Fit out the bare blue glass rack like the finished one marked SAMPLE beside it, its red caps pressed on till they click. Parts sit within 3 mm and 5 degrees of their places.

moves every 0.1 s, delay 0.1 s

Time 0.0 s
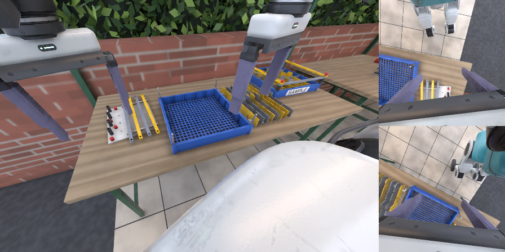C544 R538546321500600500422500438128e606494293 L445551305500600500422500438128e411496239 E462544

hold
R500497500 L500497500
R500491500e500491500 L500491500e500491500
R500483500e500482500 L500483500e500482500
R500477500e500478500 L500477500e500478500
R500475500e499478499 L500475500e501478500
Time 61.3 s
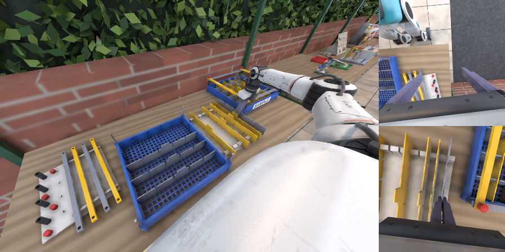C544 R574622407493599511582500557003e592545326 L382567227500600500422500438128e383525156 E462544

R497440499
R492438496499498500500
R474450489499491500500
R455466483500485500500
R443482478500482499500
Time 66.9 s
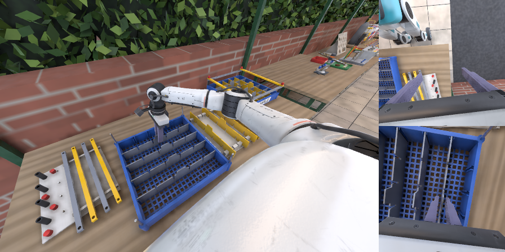C544 R458629357489599492445500583022e536558336 L382567227500600500422500438128e383525156 E462544

R499494500
R499486500
R500474501500501500500
R503460501
R512456503500507500500
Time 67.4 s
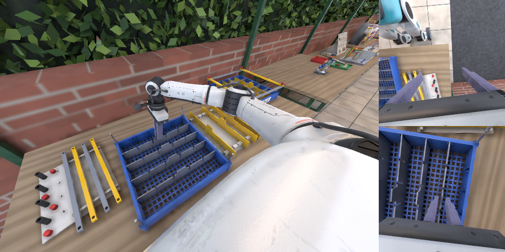C544 R458620357489599492445500584022e537556337 L382567227500600500422500438128e383525156 E462544

R527464508500518498500
R540478513500525497500
R545492515500528497500
R546501514500529497500
R546502513500529498500
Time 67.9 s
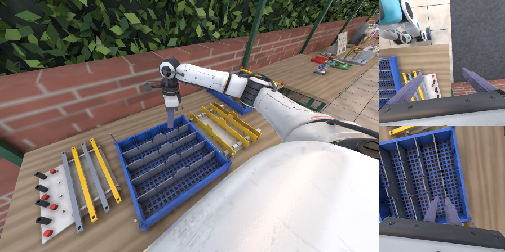C544 R477607363490599498482501598022e551549339 L382567227500600500422500438128e383525156 E462544

R546502512500530498500
R545503511499530497500
R544502510498529497500
R544502508498529497500
R544502506499529497500
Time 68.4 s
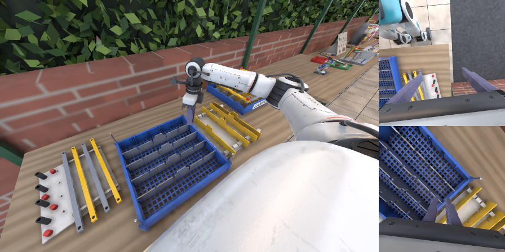C544 R502608369494600501538501592022e571548336 L382567227500600500422500438128e383525156 E462544

R543503505499530497500
R541507505498528497500
R537512505498525498500
R527517503499519498500
R514519501500510499500
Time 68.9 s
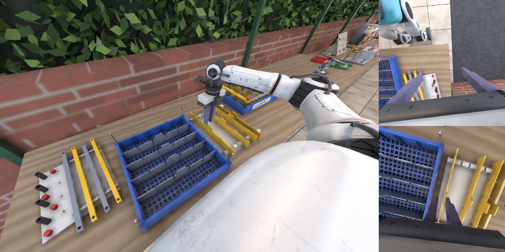C544 R524612372499600500579501561022e585546330 L382567227500600500422500438128e383525156 E462544

R504515501
R501507501
R500502500500500500500
hold
hold
